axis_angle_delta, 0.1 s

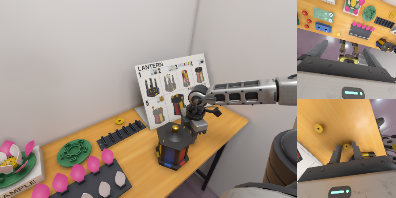R 313 -444 21, 0 0 -100, -92 40 0, 34. L 400 140 469, 0 0 -100, 0 -100 0, 110. Base. Camera 109 -56 482, 65 -52 -55, -63 -78 0

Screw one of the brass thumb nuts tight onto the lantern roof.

right position: 0.0 0.0 0.0; gripper: 0.0
base: 0.0 0.0 0.0
